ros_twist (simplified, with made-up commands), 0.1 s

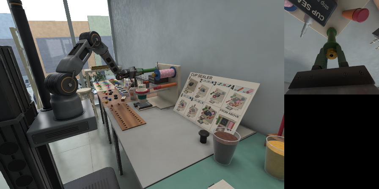R 617 277 275, 100 -2 0, 1 67 -74, 29. Base. Camera 151 -766 452, 39 87 -32, 90 -43 -7

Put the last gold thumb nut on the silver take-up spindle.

twist: {linear: {x: 0.000, y: 0.000, z: 0.000}, angular: {x: 2.04, y: -0.04, z: 0.01}}
gripper: {position: 0.019}
cmd_vel: {linear: {x: 0.000, y: 0.000}, angular: {z: 0.00}}
